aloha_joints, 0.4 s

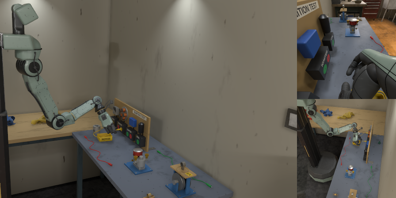R joints -17 19 92 -39 -101 126, 664 22 75, 55 0 -84, -28 -94 -19, 10, tips 22 35 128, 24 78 130, 8 53 90, -13 49 80. Torso joints 655. Base. Camera -208 -1762 830, 52 82 -24, 85 -52 7
[-0.291, 0.326, 1.604, -0.678, -1.757, 2.196, 0.09, 0.022, 0.035, 0.128, 0.024, 0.078, 0.130, 0.008, 0.053, 0.090, -0.013, 0.049, 0.080, 0.655, 0.000, 0.000, 0.000]

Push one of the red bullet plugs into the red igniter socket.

[-0.195, 0.199, 1.736, -0.719, -1.808, 2.366, 0.09, 0.022, 0.035, 0.128, 0.024, 0.078, 0.131, 0.008, 0.053, 0.089, -0.013, 0.049, 0.079, 0.655, 0.000, 0.000, 0.000]
